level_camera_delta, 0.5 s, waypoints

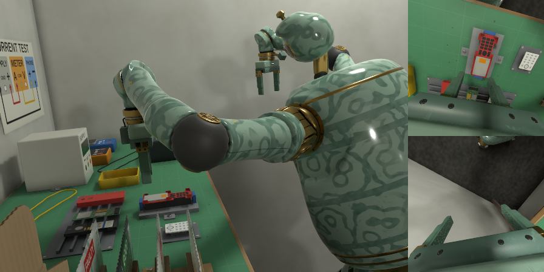R 252 171 1614, 0 100 0, -66 0 -75, 110. L -155 253 849, 0 100 0, 12 0 -99, 53. Base. Camera 338, -2 20 98, 100 10 0

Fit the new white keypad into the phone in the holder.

R500500500 L572519368500499500500 B500500500
